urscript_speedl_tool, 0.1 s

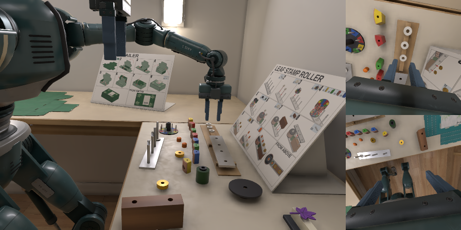R -114 23 518, 0 100 0, 4 0 -100, 110. L 155 259 872, 1 100 -1, 100 -1 -6, 30. Base. Camera 328, 1 28 96, 100 -3 0

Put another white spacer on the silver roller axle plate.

speedl(in_tool([0.000, 0.000, 0.000, 0.00, 0.00, 0.00]), a=5) # right
rq_move(0) # right
speedl(in_tool([0.001, -0.001, 0.076, 0.00, 0.00, 0.00]), a=5) # left
rq_move(185) # left
set_base([0.000, 0.000, 0.00])
